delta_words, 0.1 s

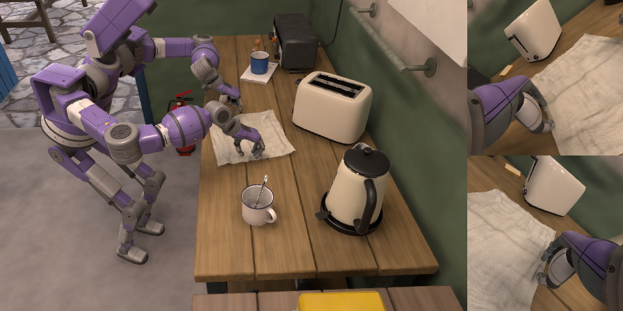R 37 793 922, -1 100 0, 97 1 25, 28, tips 16 27 123, 21 69 125, 4 72 125, -13 71 122. L -24 793 1179, -2 100 0, -99 -2 -14, 20, tips 15 -23 124, 15 -72 125, 6 -43 72, -10 -40 66. Camera 1691, -1 66 75, 100 2 0

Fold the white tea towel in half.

R right 30 down 3 away 9 cw 2 open 7t499495501i500503500m500501500r500501500 L right 29 down 3 away 5 ccw 2 open 1t500500500i500500500m500500501r500500500
